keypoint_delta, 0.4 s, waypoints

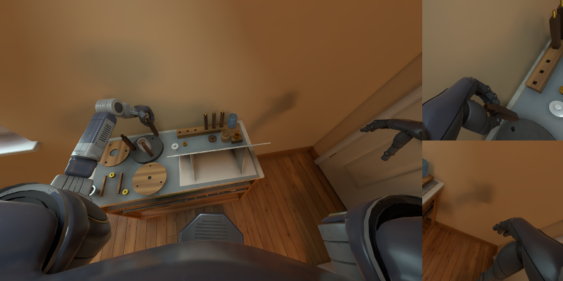R 583 422 269, 0 100 0, 3 0 100, 96, tips 15 -12 123, 21 106 124, 4 106 125, -13 107 122, -28 104 102. L -331 578 499, 1 100 1, -26 1 -97, 15, tips 15 -30 124, 24 -60 126, 7 -61 126, -10 -42 56, -22 -42 51. Base. Head 2 57. Camera 763, 0 84 55, 100 0 0

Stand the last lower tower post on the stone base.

R500500500500500500500500500 L465514492502500514498500485t502483495i498508497m499507497r500500500l500500500 B500500500
